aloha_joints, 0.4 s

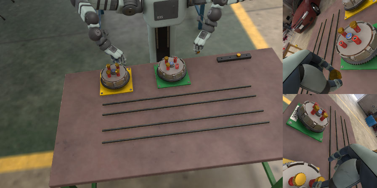R joints 160 67 27 110 49 -36 -101, 434 -304 158, -1 0 -100, 50 87 0, 35, tips 12 6 105, 12 72 106, 5 36 62, -9 34 55. L joints 118 56 86 129 61 -5 -57, 421 127 158, 0 0 -100, -68 73 0, 10, tips 13 -24 104, 13 -54 105, 6 -38 52, -8 -35 47. Torso joints 663. Base. Camera 1397 -192 1052, -63 -1 -78, 9 99 -9
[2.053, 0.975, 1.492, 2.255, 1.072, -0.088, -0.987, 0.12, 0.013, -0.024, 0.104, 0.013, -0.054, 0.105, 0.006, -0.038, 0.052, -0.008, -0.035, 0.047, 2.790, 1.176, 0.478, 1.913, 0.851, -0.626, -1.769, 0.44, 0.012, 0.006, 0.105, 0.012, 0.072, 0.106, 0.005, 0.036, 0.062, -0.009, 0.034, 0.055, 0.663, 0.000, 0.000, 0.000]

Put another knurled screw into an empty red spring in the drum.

[2.022, 0.645, 1.503, 2.095, 1.045, 0.006, -0.838, 0.00, 0.014, -0.041, 0.099, 0.016, -0.038, 0.100, 0.006, -0.038, 0.052, -0.008, -0.036, 0.047, 2.791, 1.177, 0.477, 1.914, 0.851, -0.625, -1.769, 0.44, 0.012, 0.006, 0.105, 0.012, 0.072, 0.106, 0.005, 0.036, 0.061, -0.009, 0.034, 0.054, 0.663, 0.000, 0.000, 0.000]
